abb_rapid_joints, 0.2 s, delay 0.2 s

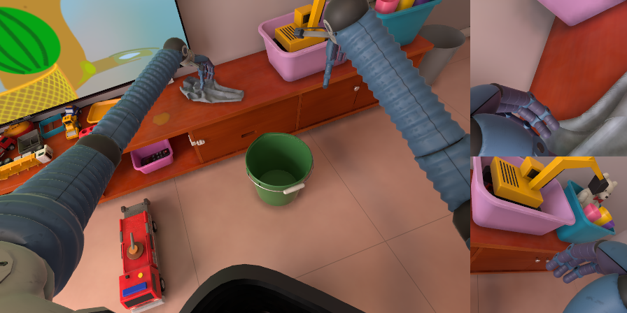R joints 70 3 -49 85 15 -94 48, 867 122 656, 0 0 -100, 100 0 0, 116, tips 15 -27 139, 23 111 142, 6 111 142, -11 111 137. L joints 54 42 -21 60 50 -55 -7, 917 642 449, 0 0 -100, -100 1 0, 60, tips 15 -4 143, 23 -79 142, 6 -79 142, -10 -80 137. Torso joints 145. Camera 185 43 1160, 48 34 -81, 44 -89 -12
T_ROB_R: MoveAbsJ [69.5,3.1,-48.9,85.1,14.6,-93.8,48.3], vmax, fine, tool0;
T_ROB_R: g_MoveTo 116.2;
T_ROB_R: Set_thumb [15.0,-27.0,138.7];
T_ROB_R: Set_index [23.0,110.7,142.2];
T_ROB_R: Set_middle [6.1,110.9,142.1];
T_ROB_R: Set_ring [-10.6,111.5,137.5];
T_ROB_L: MoveAbsJ [53.8,41.6,-21.3,60.0,49.8,-55.4,-7.3], vmax, fine, tool0;
T_ROB_L: g_MoveTo 60.3;
T_ROB_L: Set_thumb [15.3,-3.6,143.3];
T_ROB_L: Set_index [23.0,-79.0,142.0];
T_ROB_L: Set_middle [5.8,-78.8,141.9];
T_ROB_L: Set_ring [-10.4,-79.8,137.4];
Set_torso [145.2];

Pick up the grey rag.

T_ROB_L: MoveAbsJ [53.7,41.2,-21.3,59.3,49.8,-54.7,-7.7], vmax, fine, tool0;
T_ROB_L: g_MoveTo 60.2;
T_ROB_L: Set_thumb [15.3,-3.3,143.2];
T_ROB_L: Set_index [22.9,-79.3,142.0];
T_ROB_L: Set_middle [5.8,-78.9,141.9];
T_ROB_L: Set_ring [-10.4,-79.6,137.4];
